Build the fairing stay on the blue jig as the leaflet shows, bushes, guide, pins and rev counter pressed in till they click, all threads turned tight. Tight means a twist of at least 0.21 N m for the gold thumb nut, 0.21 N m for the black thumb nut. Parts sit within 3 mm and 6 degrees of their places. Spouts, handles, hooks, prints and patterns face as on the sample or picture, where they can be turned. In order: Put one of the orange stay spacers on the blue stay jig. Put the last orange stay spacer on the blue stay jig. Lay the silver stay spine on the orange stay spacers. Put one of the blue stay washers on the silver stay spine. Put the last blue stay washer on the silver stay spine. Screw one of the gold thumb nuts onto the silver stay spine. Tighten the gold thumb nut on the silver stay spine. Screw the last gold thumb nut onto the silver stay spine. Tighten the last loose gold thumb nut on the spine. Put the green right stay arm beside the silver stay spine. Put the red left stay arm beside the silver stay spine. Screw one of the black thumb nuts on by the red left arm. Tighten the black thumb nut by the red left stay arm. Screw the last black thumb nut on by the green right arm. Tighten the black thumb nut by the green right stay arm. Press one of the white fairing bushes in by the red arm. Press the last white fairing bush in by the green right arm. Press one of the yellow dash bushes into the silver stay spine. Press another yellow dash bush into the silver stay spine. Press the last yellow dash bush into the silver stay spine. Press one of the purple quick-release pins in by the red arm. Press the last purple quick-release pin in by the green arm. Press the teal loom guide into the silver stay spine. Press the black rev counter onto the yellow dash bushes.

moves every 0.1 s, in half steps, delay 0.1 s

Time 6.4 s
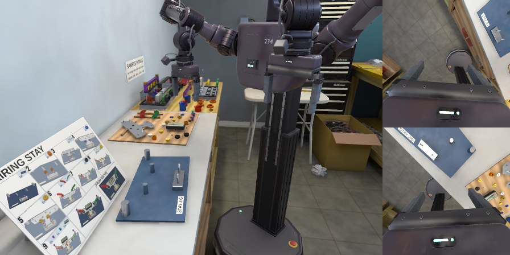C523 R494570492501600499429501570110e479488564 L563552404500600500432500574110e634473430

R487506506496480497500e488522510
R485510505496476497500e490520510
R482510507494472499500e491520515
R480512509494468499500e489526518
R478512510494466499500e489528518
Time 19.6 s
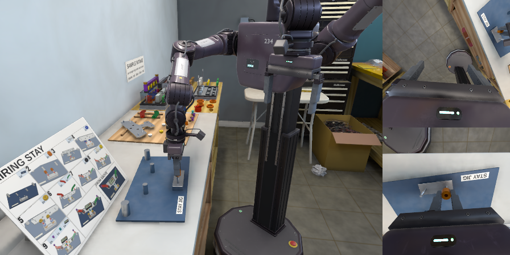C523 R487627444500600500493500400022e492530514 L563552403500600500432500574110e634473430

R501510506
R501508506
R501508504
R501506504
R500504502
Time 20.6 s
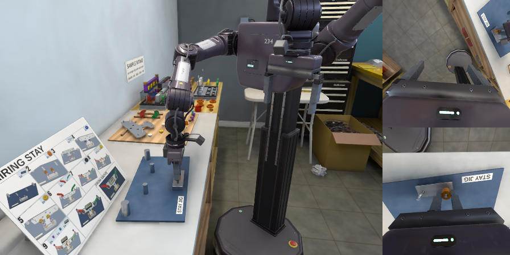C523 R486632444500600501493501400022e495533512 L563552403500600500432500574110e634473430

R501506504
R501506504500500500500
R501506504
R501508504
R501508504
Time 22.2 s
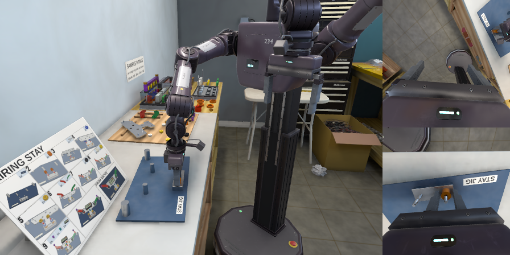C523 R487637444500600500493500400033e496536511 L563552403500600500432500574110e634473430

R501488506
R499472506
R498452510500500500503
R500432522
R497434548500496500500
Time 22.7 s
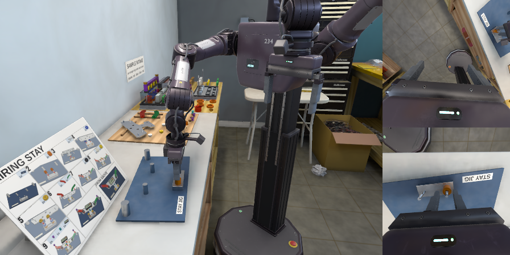C523 R486629445500600500493500400033e493532513 L563552403500600500432500574110e634473430

R496460581500494500500
R494484603500494498500
R493496608500492498500e448484586
R493500606500492500500
R495502607500492500500
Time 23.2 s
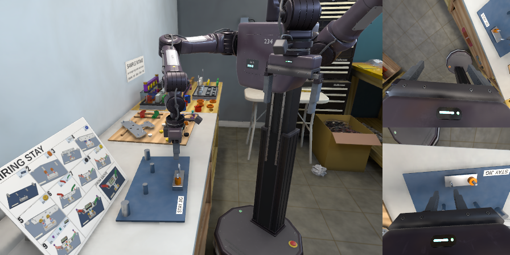C523 R485622468500600500499500400036e478524534 L563552404500600500432500574110e634473430

R495502607500492500500
R493502608502492498500
R493502608502492498500
R493504608500492500500
R493502606500492500500
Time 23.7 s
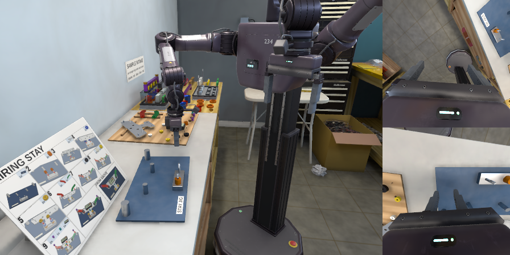C523 R483622497500600500507500400036e470522561 L563552403500600500432500574110e634473430

R493502606500492500500e508496593
R495502605500492500500e515496596
R495502605500492500500e525498600
R493502606502492500500
R493502606502492500500
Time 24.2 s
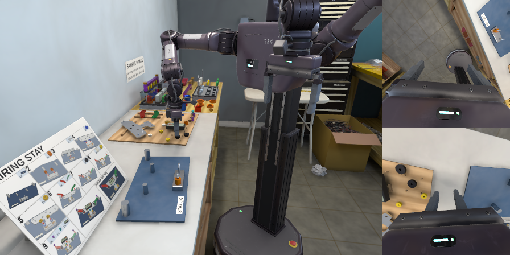C523 R481623526500600500515500401036e474522590 L563552404500600500432500574110e634473430

R495502607500492500500
R495502607500494500500
R493502606500494500500
R493502604500492500500
R493502604502492500500
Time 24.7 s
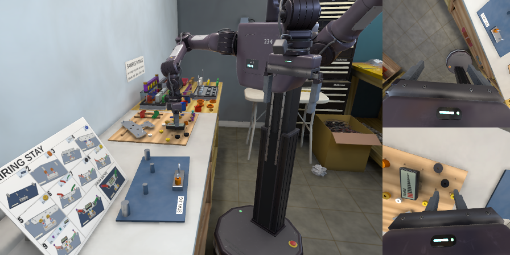C523 R479624555500600499522499402036e492526620 L563552404500600500432500574110e634473430

R493502604502492500500
R497502605500492500500
R504500604500492500500
R519504599502492500500
R541508591502492500500
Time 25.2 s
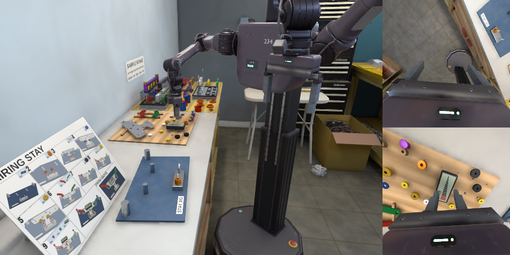C523 R478625584500600499529499404036e518527637 L563552404500600500432500574110e633473430

R549512578500492500500
R546518561500494500500e567488512
R535520543500496500500e546496506
R521514528
R511508516
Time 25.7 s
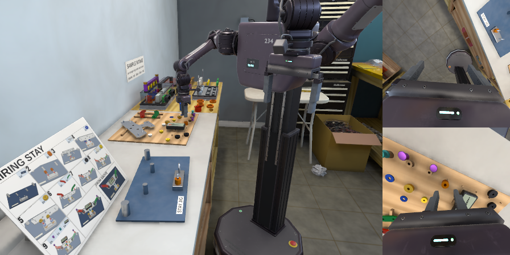C523 R488629602501600500534499406036e538524642 L563552404500600500432500574110e633473430

R505502505
hold
hold
hold
hold
hold
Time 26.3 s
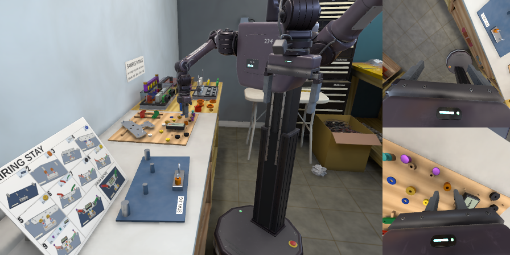C523 R489630603501600500534500406036e540523642 L563552404500600500432500574110e633473430

R505500497
hold
hold
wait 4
R502514498
R503532496502498502500
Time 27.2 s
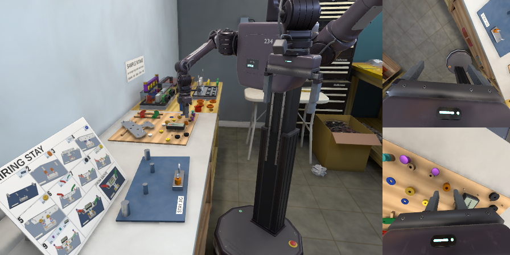C523 R490630602501600500534500406036e540523642 L563552404500600500432500574110e633473430

R503540496e482514499
R502540500e482516497
R502532500e486512499
R502520500
R502508500
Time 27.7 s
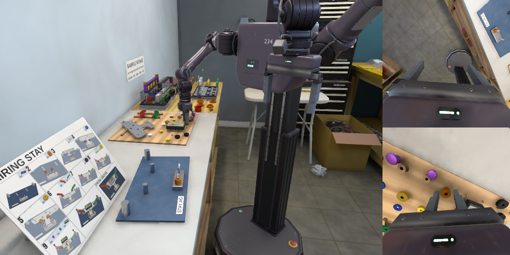C523 R490640602500600500535501406036e535526641 L563552404500600500432500574110e633473430

hold
hold
R504498501500500500464
hold
hold
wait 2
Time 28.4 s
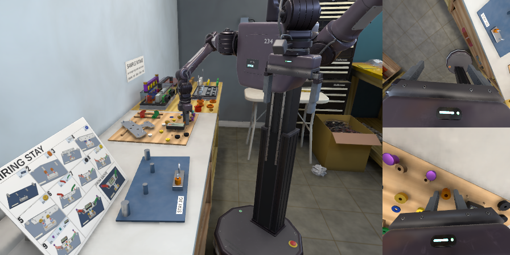C523 R490641602500600500535500406035e535527641 L563552404500600500432500574110e633473430

hold
hold
hold
R502482500
R499464496
R487448479
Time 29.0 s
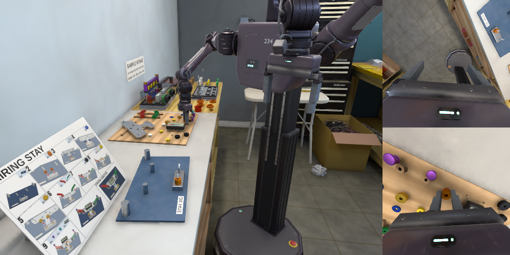C523 R490640602500600500535500406023e535526641 L563552404500600500432500574110e633473430

R474440461e478504496
R458456438
R450476418500498500500
R458486407
R473488400500498500500e399508462
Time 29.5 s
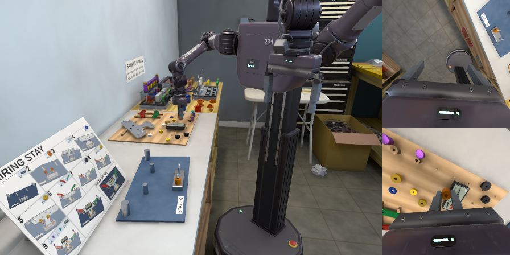C523 R481628589500600500536500407023e524526639 L563552404500600500432500574110e633473430

R492488395498498500500e403506450
R507488396498498500500e406498445
R512486397
R513486395500498500500
R513488395
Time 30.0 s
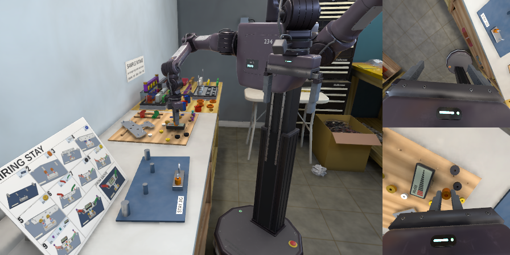C523 R478625560500600500537500407023e497526625 L563552404500600500432500574110e633473430

R511490394500498500500
R511488394e426484393
R513488395498498500500e439482387
R513486395498496502500
R512488397
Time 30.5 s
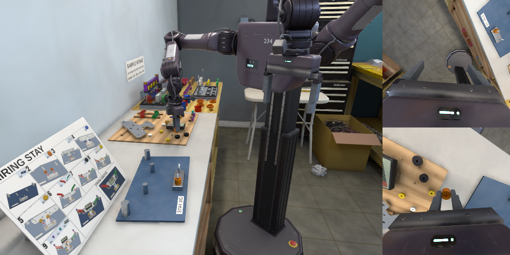C523 R481623531500600500539500408023e476522597 L563552404500600500432500574110e633473430

R513488395
R511488394500498500500
R510488396
R512488397500498500500e499494394
R512490397e509494392
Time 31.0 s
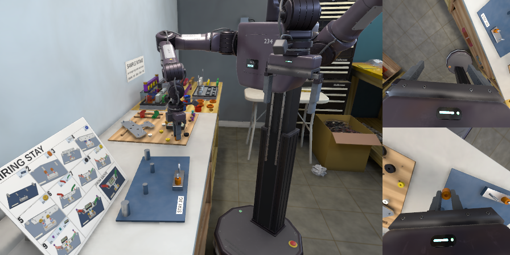C523 R483620501500600500541500409023e470521568 L563552404500600500432500574110e634473430

R510494396498498500500
R510502398
R510508400498498502500
R509512414
R506512432500498500500
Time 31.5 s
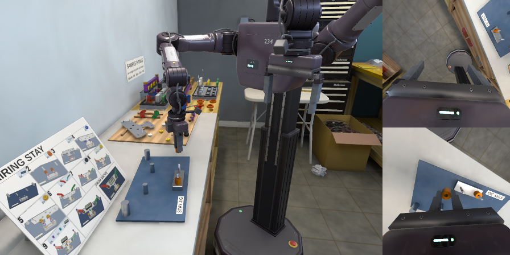C523 R486620472500600500542500409023e475522540 L563552403500600500432500574110e634473430

R504510456500498500500
R502506476
R501502492
hold
hold
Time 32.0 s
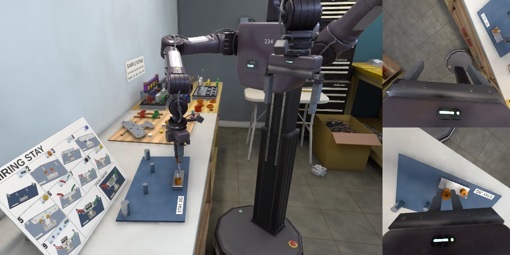C523 R487622460500600500543500410023e480525529 L563552403500600500432500574110e634473430

hold
hold
hold
R499498506
hold
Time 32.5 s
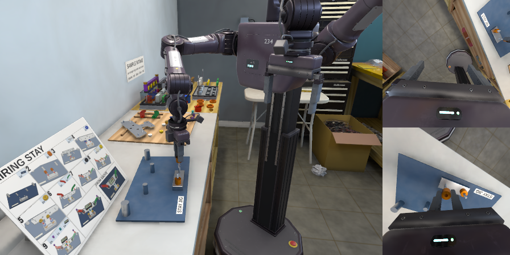C523 R487622460500600500543500410023e480525529 L563552403500600500432500574110e634473430

R499498506
hold
hold
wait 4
R499502504
R499506504
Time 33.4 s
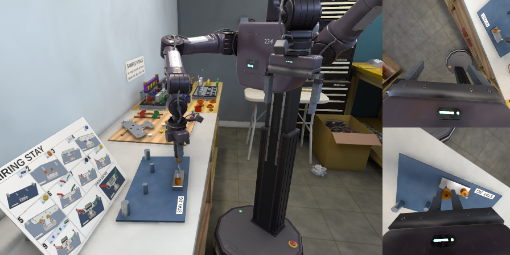C523 R487622461500600500543500410023e480525529 L563552403500600500432500574110e634473430

R501508504
R501508504
R501510504
R502510502
R501508504
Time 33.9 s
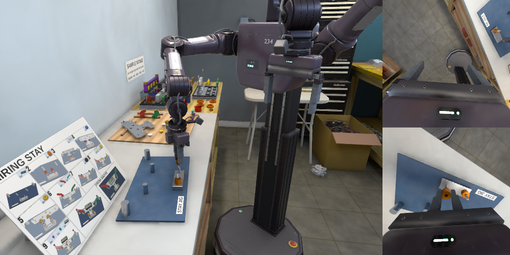C523 R487625461500600500543500410023e480526529 L563552403500600500432500574110e634473430

R501508504
R501510504
R501510504
R501508506
R501508504
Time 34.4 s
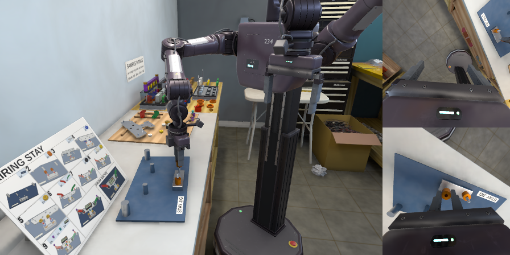C523 R487628461500600500543500410023e481528528 L563552403500600500432500574110e634473430

R501510504
R501508504
R499506504
R500504502
R498506500
